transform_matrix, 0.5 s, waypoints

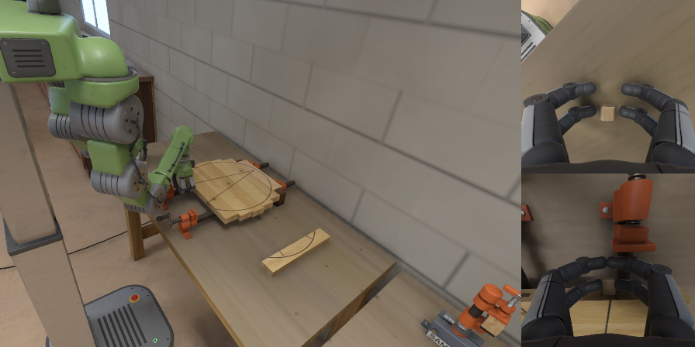R 387 73 63, 0 0 -100, 0 100 0, 0, tips 18 -8 130, 18 5 130, -18 16 131, -18 -16 131. L 343 477 1, 0 0 -100, 61 79 0, 31, tips 18 24 131, 18 -24 130, -18 -24 131, -18 24 130. Base. Camera -71 -864 807, 59 62 -52, 77 -63 13
right matrix: -1.000 -0.001 0.000 0.387 -0.001 1.000 0.000 0.073 0.000 0.000 -1.000 0.063; gripper: 0.000; thumb: 0.018 -0.008 0.130; index: 0.018 0.005 0.130; middle: -0.018 0.016 0.131; ring: -0.018 -0.016 0.131
left matrix: -0.795 0.607 0.003 0.343 0.607 0.795 -0.001 0.477 -0.003 0.002 -1.000 0.001; gripper: 0.031; thumb: 0.018 0.024 0.131; index: 0.018 -0.024 0.130; middle: -0.018 -0.024 0.131; ring: -0.018 0.024 0.130
base: 0.000 0.000 0.000

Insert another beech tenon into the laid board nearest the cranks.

right matrix: -1.000 0.000 -0.001 0.395 0.000 1.000 0.000 0.073 0.001 0.000 -1.000 0.065; thumb: 0.018 -0.006 0.129; index: 0.018 0.003 0.129; middle: -0.018 0.012 0.129; ring: -0.018 -0.012 0.129
left matrix: -0.795 0.607 0.003 0.343 0.607 0.795 -0.001 0.478 -0.003 0.001 -1.000 0.001; gripper: 0.032; index: 0.018 -0.023 0.130; ring: -0.018 0.024 0.131
